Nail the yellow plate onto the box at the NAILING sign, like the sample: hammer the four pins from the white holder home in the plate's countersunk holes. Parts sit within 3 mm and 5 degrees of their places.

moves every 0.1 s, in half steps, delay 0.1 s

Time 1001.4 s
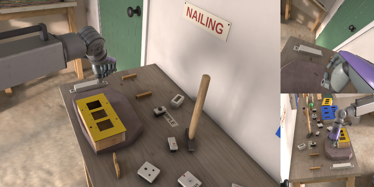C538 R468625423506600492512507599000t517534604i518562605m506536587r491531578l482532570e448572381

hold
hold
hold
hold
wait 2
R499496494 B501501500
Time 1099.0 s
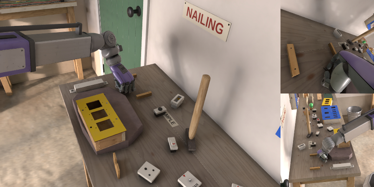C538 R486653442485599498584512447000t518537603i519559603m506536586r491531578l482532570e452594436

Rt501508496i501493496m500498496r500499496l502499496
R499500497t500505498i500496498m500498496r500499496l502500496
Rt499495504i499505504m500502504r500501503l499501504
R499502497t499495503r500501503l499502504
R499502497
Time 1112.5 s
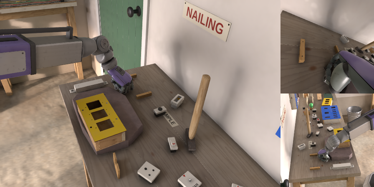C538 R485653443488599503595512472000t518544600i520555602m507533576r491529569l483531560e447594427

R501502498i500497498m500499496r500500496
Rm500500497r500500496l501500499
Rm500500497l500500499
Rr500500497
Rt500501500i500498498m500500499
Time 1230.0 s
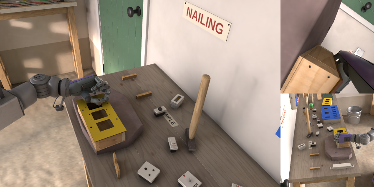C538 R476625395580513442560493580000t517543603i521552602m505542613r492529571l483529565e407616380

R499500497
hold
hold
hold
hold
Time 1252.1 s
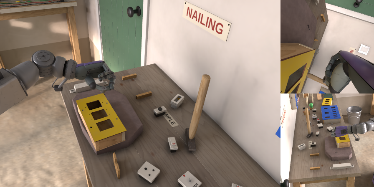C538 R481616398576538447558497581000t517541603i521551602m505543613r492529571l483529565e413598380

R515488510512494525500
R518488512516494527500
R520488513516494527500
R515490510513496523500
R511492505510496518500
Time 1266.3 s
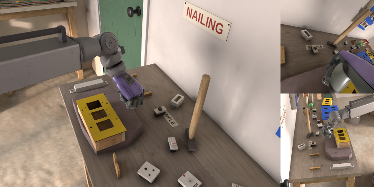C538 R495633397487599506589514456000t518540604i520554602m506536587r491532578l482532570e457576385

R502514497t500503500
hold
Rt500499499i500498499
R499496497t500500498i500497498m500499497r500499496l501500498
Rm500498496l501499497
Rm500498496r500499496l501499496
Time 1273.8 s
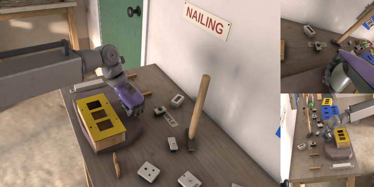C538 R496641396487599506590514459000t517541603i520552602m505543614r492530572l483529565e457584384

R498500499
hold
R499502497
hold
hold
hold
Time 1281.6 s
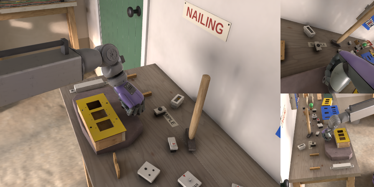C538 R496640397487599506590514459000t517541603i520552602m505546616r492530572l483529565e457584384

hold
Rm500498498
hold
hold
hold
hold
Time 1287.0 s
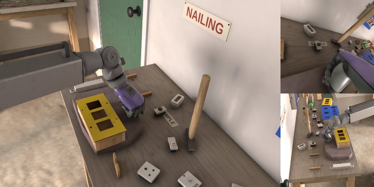C538 R496641396487599506590514459000t517540603i520552602m505542612r492530572l483529565e457586384

R499484497m500505504
R499492497m500499499
Rm500496497
hold
hold
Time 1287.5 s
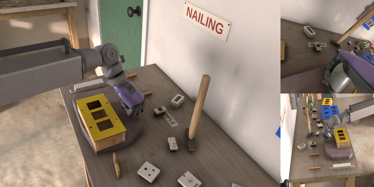C538 R496640397487599506590514459000t517541603i520552602m504544614r492530572l483529565e457583384

R499486497t500499500i499504501m502493482r500501503l499503506
R499472497t500495501i499508502m502493477
R499450497r499501503
R498434496500498500500m501497486r499501503l500502502
R493426493500492500500t499498500m500499494
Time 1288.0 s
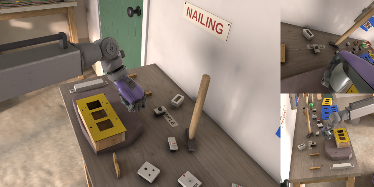C538 R496633397488599506590514459000t518537604i519559604m507537592r492531575l481531570e457579384

R485428490501486498500m499500496r500500502l501501501
R475442484501476496500m499500498
R465458480501468496500
R462470477501464496500
R463476476502464494500
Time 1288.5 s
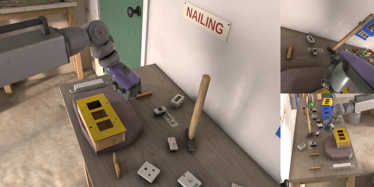C538 R490619394489599504596512476000t517536604i519560604m506536587r491531578l481532571e451567378

R463478476500462493500
R460476476500462493500
R460476476502462494500
R460476476501462496500
R462478475501462496500
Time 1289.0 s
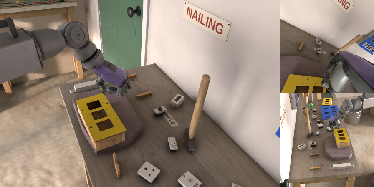C538 R481614388494600501599506508000t517536604i519560604m506536587r491531578l481532571e439563366

R460478476501462496500
R463478476502464494500
R465478477502464494500
R468482479501470496500
R475486484501476496500
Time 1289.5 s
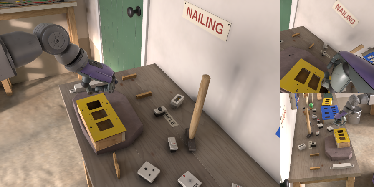C538 R472609383499600500592501539000t517536604i519560604m506536587r491531578l481532571e430560353

R487492491
hold
hold
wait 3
R499500497
hold
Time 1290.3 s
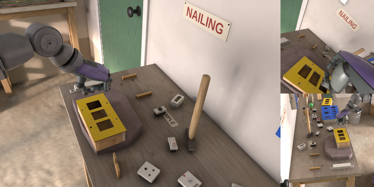C538 R470608382500600500589500546000t517536604i519560604m506536587r491531578l481532571e428559349

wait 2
Rt500499502i499503502m500501501
Rt501486513i498515505m499506508r499502505l501501501
Rt500459519i498543507m498537527r497522527l498509516
Rt498440507i501554500m498572524r495560536l491536531
Rt497444491i501552490m499584507r496590518l486573520
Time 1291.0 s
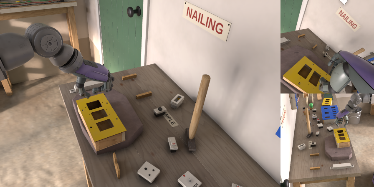C538 R470608382500600500589500546046t518511621i517587612m505555606r489542595l481536580e428559349

Rt496466485i503531488m500561491r499573500l488580491
Rt499484488i503516491r501540489l495557476
Rm500510494r501515492
Rt501497496r500510493l501507491
Rl501503496
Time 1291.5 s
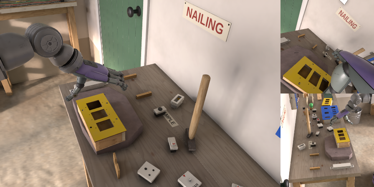C538 R470608382500600500589500546093t515463606i521630599m504631604r487627604l467622579e428559349

Rt500502501i500496504m500496504r500497503l501499501
Rt500507504i500492507m500493507r500491508l502496506
Rt500509507i500489509m500490509r500488510l502493509
Rt500510509i500489509m500489509r500494505l502493508
Rt500510507i500495504m500494504r500495504l502493508
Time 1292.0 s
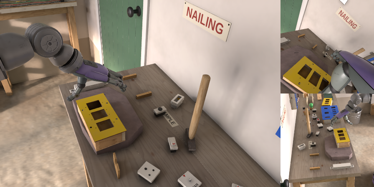C538 R470608382500600500589500546093t515470610i521621607m504623611r487621609l470618584e428559349

Rt500502502i500495503m500495503r500497503l501497503
Rt500503501r500497502l501498502
Rl500498501
Rt500503501
Rm500499501l500499501
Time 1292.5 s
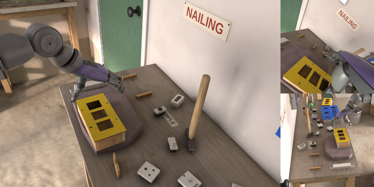C538 R470608382500600500589500546093t515478616i521615611m504617616r487617612l471612590e428559349

Rt500500499i501501500m500500501l500501500
Rt500502501
Rt500508503i500498501m500498500
Rt500499500i500499501m500500499l500499500
Rt500498499
Ri500501500
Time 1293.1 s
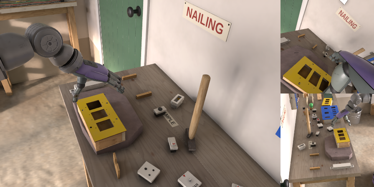C538 R470608382500600500589500546093t515482618i521614612m504615616r487617612l471613590e428559349

Rm500501500
hold
hold
R499508497
R499522497
R499540497
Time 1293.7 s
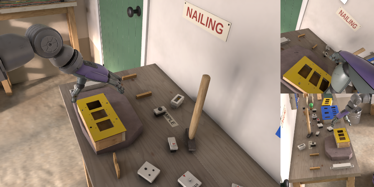C538 R470609382500600500589500546093t515479616i521615612m504617616r487617612l471612590e428560349

R498554499
R498564499
R498566499
R499558497
R499546497
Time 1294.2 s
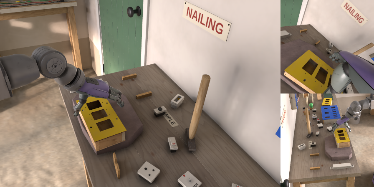C538 R470624382500600500589500546093t515479616i521615612m504617616r487617612l471612590e428571349

R499538497
R499534497
R499528497
R499522497
R499512497
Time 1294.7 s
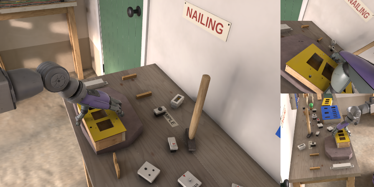C538 R470633382500600500589500546093t515479616i521615612m504617616r487617612l471612590e428580349

hold
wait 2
Rt500504502i500496503m500496503r500497502l500502499
Rt500505502i500494503m500495503r500495503l500500501
Ri500494504m500495503r500495503
Ri500499500m500495503r500496503l500496503
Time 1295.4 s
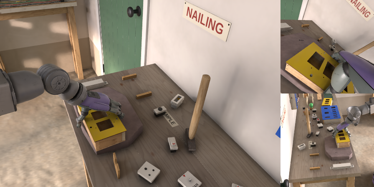C538 R470634382500600500589500546093t515481617i521612614m504614618r487615614l471613589e428581349

Rm500495503r500496502l500496504
Rt500501501m500495503r500496503l500495504
Rt500501501m500495502r500499500l500495504
Rt500503502i500501500m500495502l500496503
Rt500503502m500495501r500500499l500495503
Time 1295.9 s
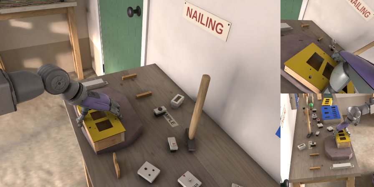C538 R470634382500600500589500546093t515484619i521611614m504606622r487611617l471607595e428581349

Rt500503502l501494504
Rt500500499m500495500r500502499
Rt500507501i500496502m500499500l500501499
Rt501521503i500490504m500496501r500499500l499500500
Rt501533503i499484505m500493501r500497501l500499501
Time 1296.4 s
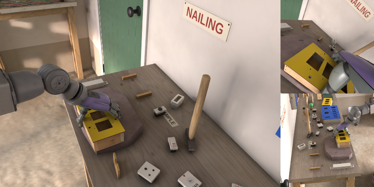C538 R470634382500600500589500546093t515487620i521612615m504601623r487612616l472602598e428581349

Rt501532502i499485504m500490501
Ri499485504m500488501r500499500
R501500498500500500500l500497502
hold
Rt500529502r500501500
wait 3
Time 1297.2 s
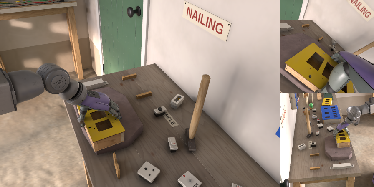C538 R470634382500600500589500546093t515493622i521607616m504601623r487610616l471602598e428581349

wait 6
R503500499t499529501i500486504m501488501r500499501
hold
R506500502
R506500502t498529501i500485504r500497501
R508500503
R508500503
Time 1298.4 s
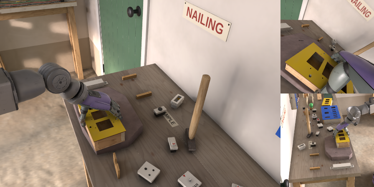C538 R470634382500600500589500546093t516494622i521608616m504601623r487610617l471602598e429581350

R512500503
R512500503
R512500503
R512500503t496529501m500487501r500499500
R514500504
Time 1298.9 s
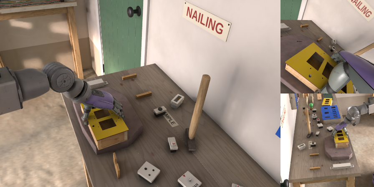C538 R473634383500600500589500546093t516494622i521607616m504601623r487608617l471602598e431581351

R514500504
R512500503
R512500503m501487501r501500500
R512500503
R514500504
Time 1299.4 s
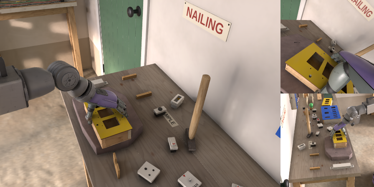C538 R475634385500600500589500546093t515494622i521607616m504601623r487608617l471602598e433581353

R514500504
R514500504
R512500503
R512500503
R512500503t496528501i501485504r499499501l501498501
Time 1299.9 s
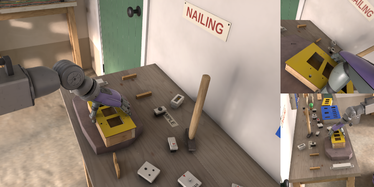C538 R478634386500600500589500546093t515494622i521607616m504601623r488609617l471602598e436581354

R514500504
R514500504
R514500504r500496501
R512500503
R512500503
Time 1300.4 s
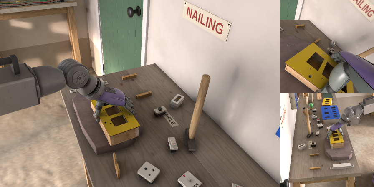C538 R481634387500600500589500546093t515494622i522607616m504601623r487609617l472602598e439581356

R512500503r500499500l500498501
R511500502
R508500503
R506500502
Ri499486504m501486501r500501500l499498501
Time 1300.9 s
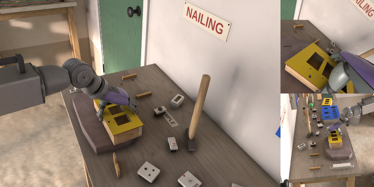C538 R484634388500600500589500546093t515494622i522607616m504601623r487608617l472602598e441581357

R504498501
Rt497527501r500499500
Rm500486501r500497501
hold
Rt498527501i500485504r500499500
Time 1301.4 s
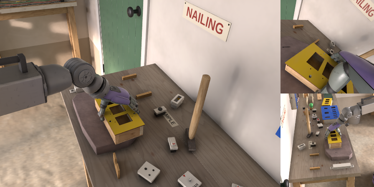C538 R484634389500600500589500546093t515494622i522608616m505601623r487608617l471602598e442581357

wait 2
R498500496
R492500495
R487498491
R481498490
R474500485
R468500484
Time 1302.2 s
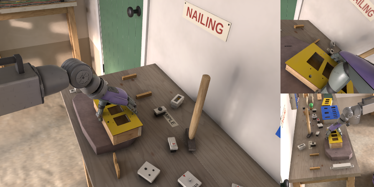C538 R482634388500600500589500546093t515494622i522608616m504601623r487608616l471602598e440581356

R466500482
R466500482
R467500481
R467500481
R470500483
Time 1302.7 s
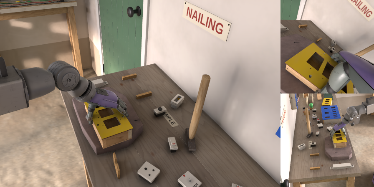C538 R475634384500600500589500546093t515494622i522608616m504601623r487608616l471602598e432581352

R476500486
R487500491
hold
hold
Rt498519501i499489503m501489501l500498501
Rt499506501i500496501m500496501l500499500
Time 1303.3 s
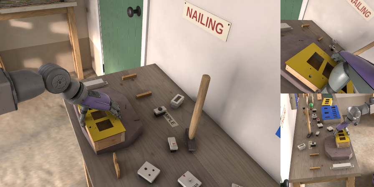C538 R470634382500600500589500546093t515494622i521608616m504602623r487608616l471603598e428581350

Rt500499500i500501500m500501500r500501500l500501500
Rr500501499
R499498497t500499500i501500500r500501499l500501499
Ri500499499m500500501r500501499
Rt500498500i500501498m500502499r500504498l500503498
Rt500492497i500506495m500508496r500509495l500505497
Rt505487493i500511492m500510493r500511493l501505496
Rt502488493i500509494m500511493r500509494l501505496
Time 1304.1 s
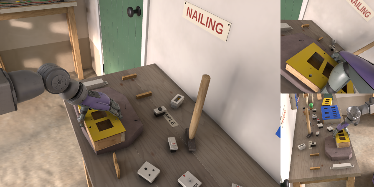C538 R470634382500600500589500546093t515488621i522612613m504607622r487614613l471606595e428581349

Rt499494496i499504497m500506496r500508495l500504496
Ri499500501m500502499r500504497
Ri500498502r500502499
Ri500498502r500499501
Rt501500500i500497502r500498502l500499501
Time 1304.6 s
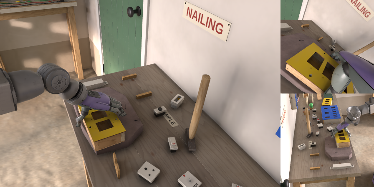C538 R470634382500600500589500546093t514478616i521619609m504617616r487625606l472612590e428581349

Rt501500500i500497502r500497502
Ri500497502r500497502
Ri500498502r500497502
Rr500497502l500501500
Rr500497502
Rr500497502
Rr500498502
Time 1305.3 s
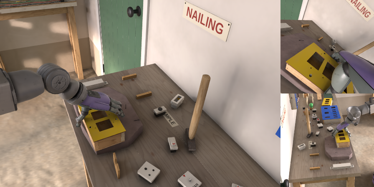C538 R470634382500600500589500546093t515478616i521615612m504617616r487619611l472612591e428581349

R499492497
R499482497
R501464498
R503446499
R508432505
